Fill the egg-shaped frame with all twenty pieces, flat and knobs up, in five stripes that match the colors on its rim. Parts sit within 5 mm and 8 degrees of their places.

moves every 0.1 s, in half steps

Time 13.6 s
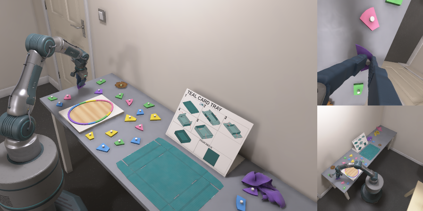C535 R376734649478595523432468566010e362625559

R530494372498452499500
R531498366497448501500
R530498363496446500500
R530500363497446498500
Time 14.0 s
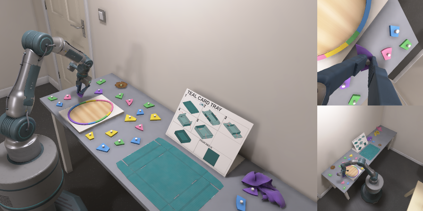C535 R382734621472595513412469535010e365616546

R531500361497446498500
R533500362497446498500
R533502362496444500500
R533504362497444498500
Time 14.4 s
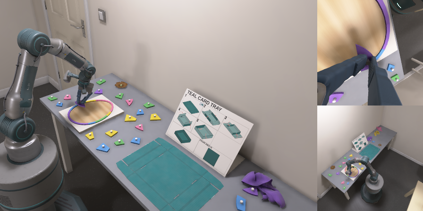C535 R388734591470595501405470497010e366611534

R534504365498446499500
R533504371498450499500
R527504389497458498500
R521502415497466498500
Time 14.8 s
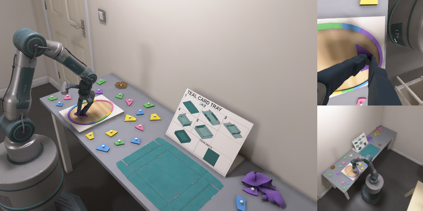C535 R394735566472596491411471466010e366607523

R514500448497478498500
R506500473497488498500
hold
R499498497
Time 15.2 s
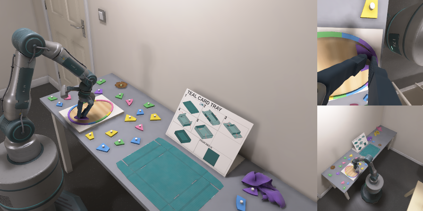C535 R396736561473596488414471459010e366606521

hold
hold
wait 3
R502508501
R503518502500502500500
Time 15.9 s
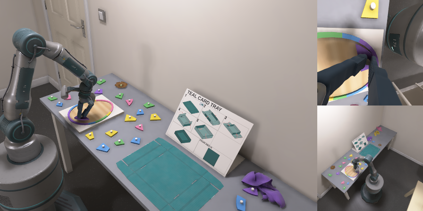C535 R396737561473596488414471459010e367607522

R503520502
R500518500
R498516499
R497512498
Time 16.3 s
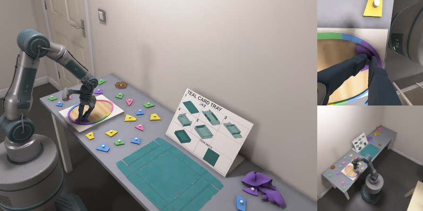C535 R397741562473596488413471460010e370608525

R497508494
R498504492
R499502495
R498500496
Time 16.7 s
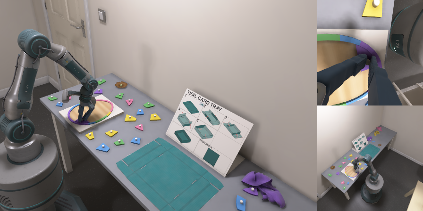C535 R396743561473596488413471460010e370608525

R497500498
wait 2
R497498498500500500510
R497498498500500500504
hold
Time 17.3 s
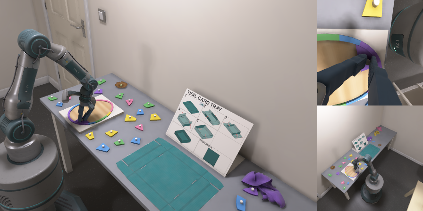C535 R396743561473596488413471460010e370608525

hold
hold
R500498500
hold
hold
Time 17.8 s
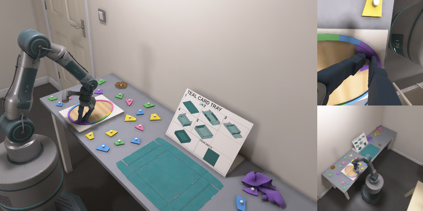C535 R396743560473596488413471460014e370608525

hold
R498486499
R498474499
R499466502
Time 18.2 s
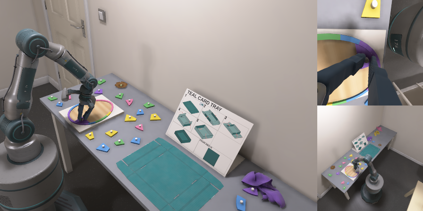C535 R396739561473596488413471460014e369608524

R499464506500500500503
R500470528
R504480553
R507492587
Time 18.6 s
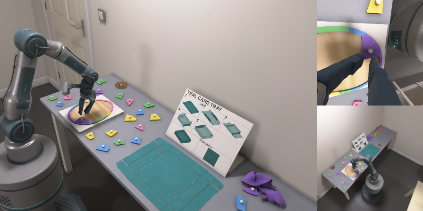C535 R397734569473596488413471460017e367607524

R509498613500498500500
R509500630
R510500635502498501500
R511504638
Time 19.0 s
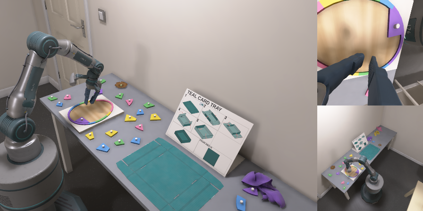C535 R400734597473595486414470459017e373616540

R511510640502500501500
R511514640502498501500
R512518639
R512520636
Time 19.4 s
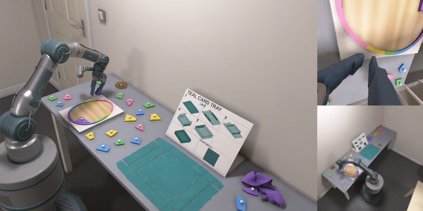C535 R403738628473595486415469458017e378632560

R510520631502500501500
R508516611
R507512585
R505506551504500500500
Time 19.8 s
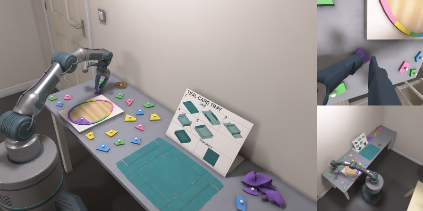C535 R405741649472595485415469458017e381654575

R502504524
R500500507
hold
hold
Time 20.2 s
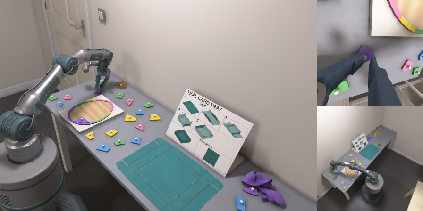C535 R406742651472595487415469457017e382658577

R501510498
R503522499
R500526500
R498518499
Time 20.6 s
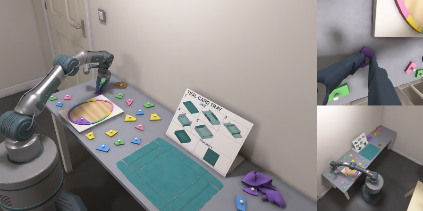C535 R406747652472595487415469457017e382660578

R499510497
R499502497
hold
R499498497500498500491
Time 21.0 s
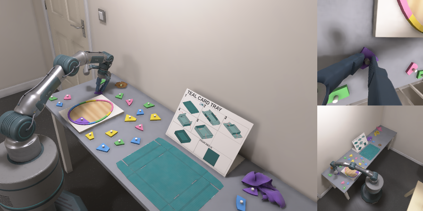C535 R406747652472595487415469457017e382661578

hold
hold
R498498499
hold
hold
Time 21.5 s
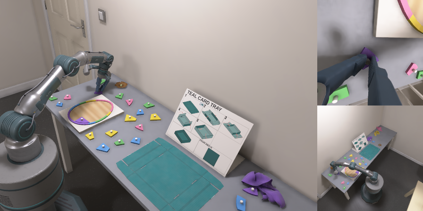C535 R406748652472595486416469456011e382661578

hold
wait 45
R499482497
R499466497
R499454495
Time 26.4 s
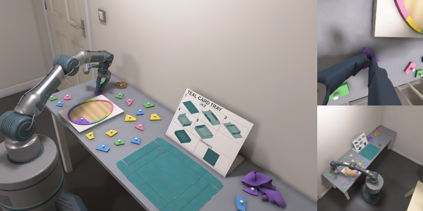C535 R406744652472595487416469456011e382660578

R497452489500504500500
R491454472500508500500
R487458451500514500500
R480472422501522498500
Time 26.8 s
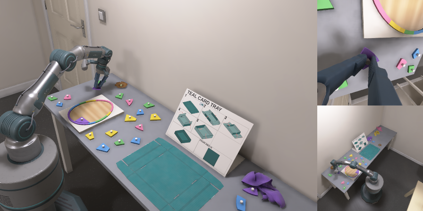C535 R404735646471595488413469461011e380648572

R474486397501528498500
R469492381500532500500
R470496376498534499500
R471498375498534499500
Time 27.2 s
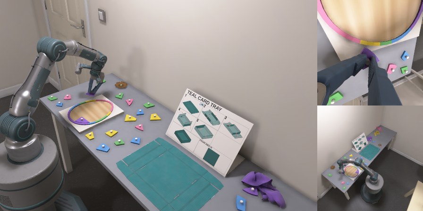C535 R398734622470595496406470483011e375625553

R469496374498534499500
R469496374497534501500
R468498375497534501500
R470498376498534499500
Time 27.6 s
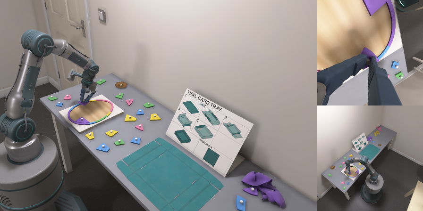C535 R391734596470595503405470508011e368611534

R471498382498532499500
R476502401497526501500
R481508425497520501500
R487508454498514499500
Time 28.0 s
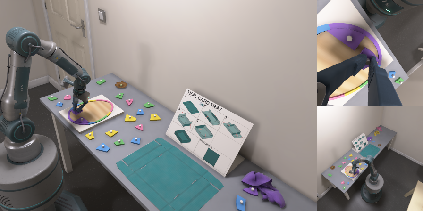C535 R386735574472596509408470527011e361604519

R493504475
hold
R499500497
hold
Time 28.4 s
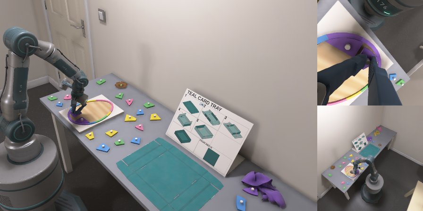C535 R385736571473596510409471530011e360604517

hold
hold
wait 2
R498506499500502500500
R498514499
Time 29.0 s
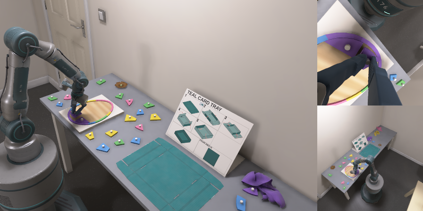C535 R385737571473596510409471531011e361604518

R499518497
R499516497
R498514499
R498512499
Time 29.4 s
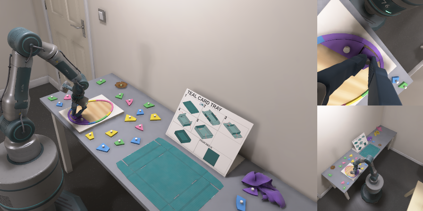C535 R385741571473596510409471530011e363605520

R497508494
R497504489
R496502491
R496502495
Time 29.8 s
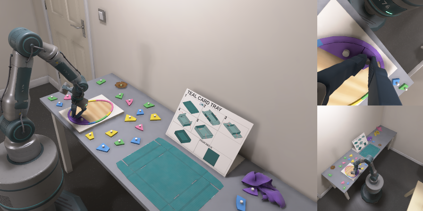C535 R385742570473596510409471531011e363605521

hold
hold
hold
R498498499499500502504
hold
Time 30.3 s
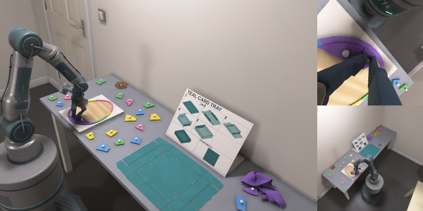C535 R385743570472596510409471531011e364605521

R498498499500500500500
hold
hold
hold
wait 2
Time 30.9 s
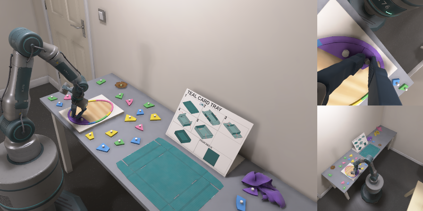C535 R385743570472596509409471531015e364605521

R499486497
R499474497
R501466498500498500500
R506466497500496500503
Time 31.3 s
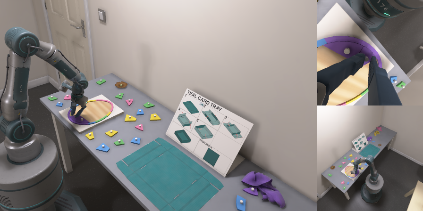C535 R385737570472596509409471530015e361604518

R526470487497486501500
R550478473494474503500
R581486459489456503500
R608492449486442501500
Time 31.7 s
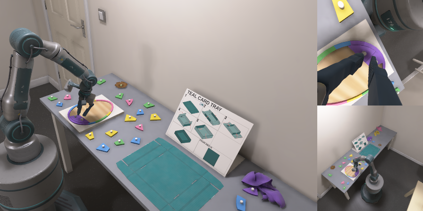C535 R399733563470595497405470508018e365605518

R623494442484436500500
R631492437483432497500
R636492435481430493500
R638492436480428491500
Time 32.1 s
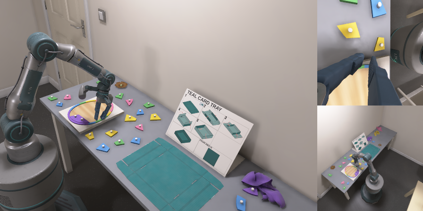C535 R427732549479594473411470464018e379611523

R634492439481430489500
R631492441483432486500
R611492451486442485500
R585492464489456487500
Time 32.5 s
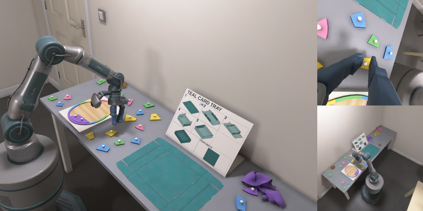C535 R453731537502591458433470432018e386615524

R552494477493472489500
R525496489495484493500
R506498497
R502498501
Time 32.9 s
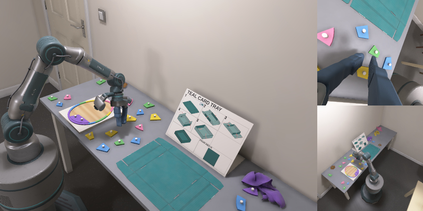C535 R458730535510589456439470426018e387615524

hold
hold
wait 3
R496496500
hold
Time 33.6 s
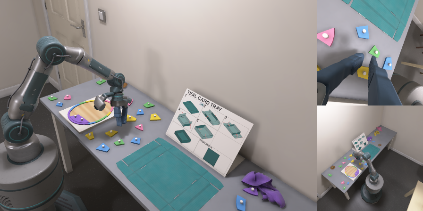C535 R458730535510589456439471426018e387615524

hold
hold
B500498500
B498492500
B495484500
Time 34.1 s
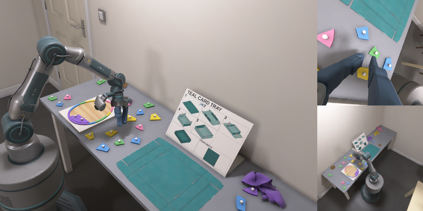C535 R460730534510589456439471426018e388615523

B492475500
B490467500
B487459500
B485452500
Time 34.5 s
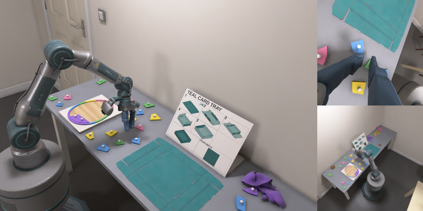C535 R472730523510589456439471426018e398615513

B483446500
B482442500
B481438500
B480435500
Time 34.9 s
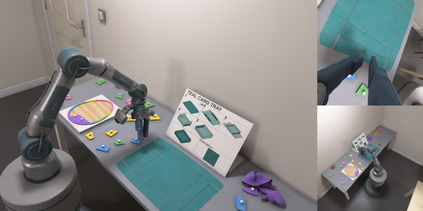C535 R492730505510589456439471426018e418615496

B479433500
B479433500
B480433500
B480435500
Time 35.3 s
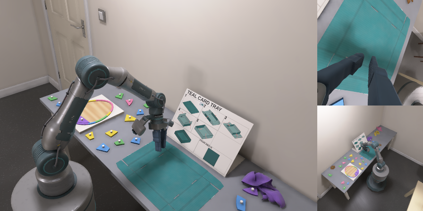C535 R515730485510589456439471426018e441615476

B481439500
B482443500
B484448500
B486454500
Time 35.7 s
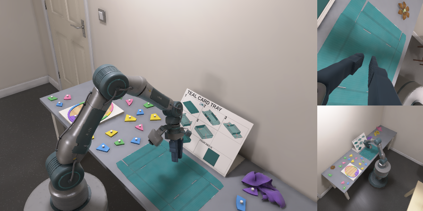C535 R533730469510589456439471426018e460615459

B488461500
B490469500
B493477500
B496485500
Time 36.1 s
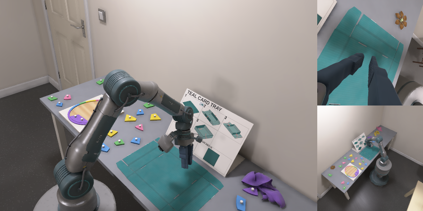C535 R543730460510589456439471426018e471615449

hold
hold
hold
R505498496500498500500 B500500500
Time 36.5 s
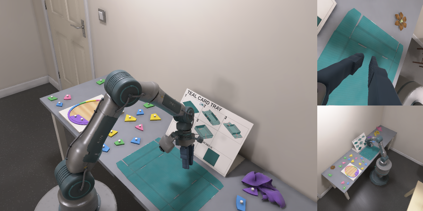C535 R544730460510589456439471426018e472615448

R517498491500492500500
R539498484500480500500
R565496475500466500500
R596498465500450500500
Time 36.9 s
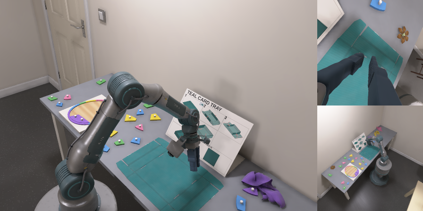C535 R555730456518589459455470416018e475616446

R619500458501436498500
R634502455501432498500
R641506456501434498500
R646516462501444498500
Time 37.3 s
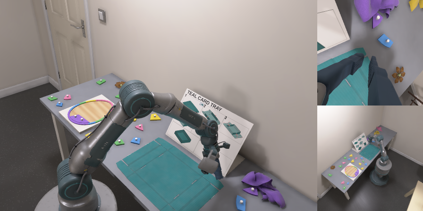C535 R584732446534590472499471404018e485621440

R648522467502456497500
R647526476500472496500
R641526484500488496500
R618524492499500497500
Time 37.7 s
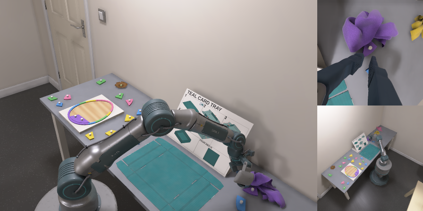C535 R615738441538590479515471405018e503637436

R591520495499508497500
R556510500500510496500
R525504501
R506498501
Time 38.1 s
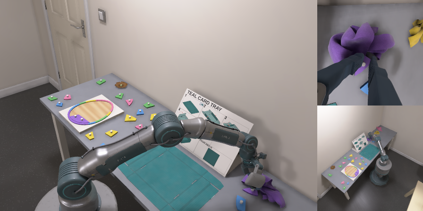C535 R626741440538590477510471405018e513651437

R500498500
hold
hold
R498510499
R497520498
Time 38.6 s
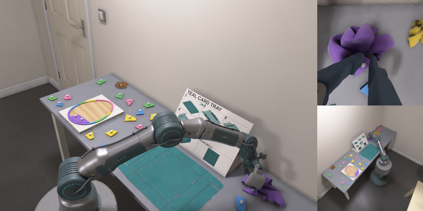C535 R626742440538589477510471405018e513652437

R497524498
R496516500
R496510500
hold
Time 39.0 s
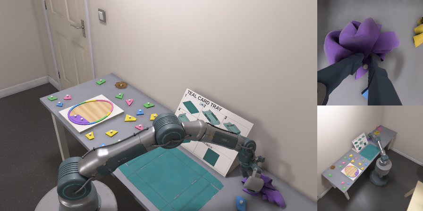C535 R626746440538589477510471405018e514653437

hold
R498498499500502500490
hold
hold
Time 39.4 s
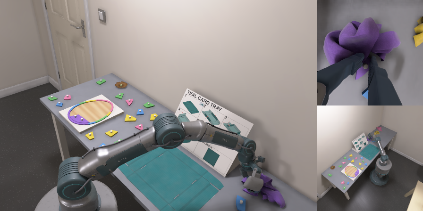C535 R626746440538589476509471405013e514654438

hold
hold
hold
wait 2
R496484500
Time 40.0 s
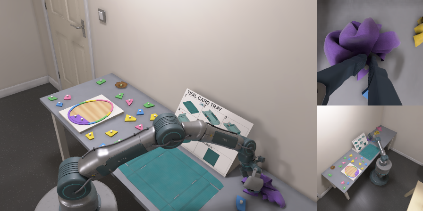C535 R626746440538589476509471405010e514654438

R492468502
R481454505500498500496
R470448508
R448446510500494500500
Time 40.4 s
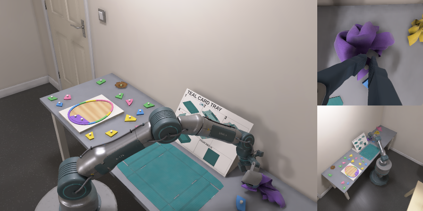C535 R621737442538589477510471405010e510647438

R429448512500490500500
R409456510500484500500
R395466511501480503500
R383472516501480503500
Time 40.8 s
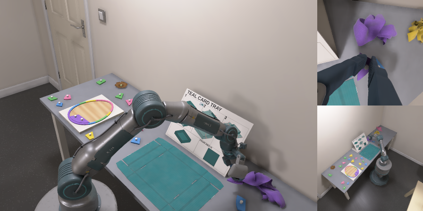C535 R601729445541589482522471407010e495628436

R375476525501482503500
R373482533499486502500
R373486540499490502500
R374488547501494503500
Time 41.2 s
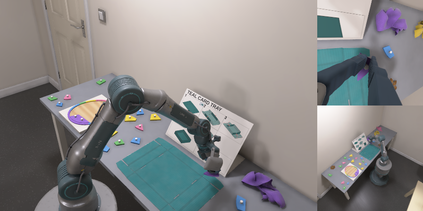C535 R574726453543589486531470410010e476614436

R375490553
R378494556
R378496559499502502500
R379498562499506502500
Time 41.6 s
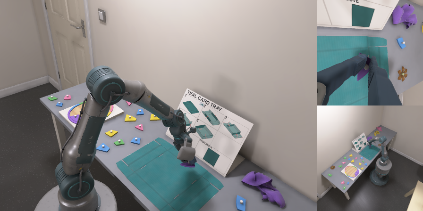C535 R548725466543589485531470410010e459607438

R380500565501508503500
R381502566501510503500
R382502568501512503500
R384502569501514503500
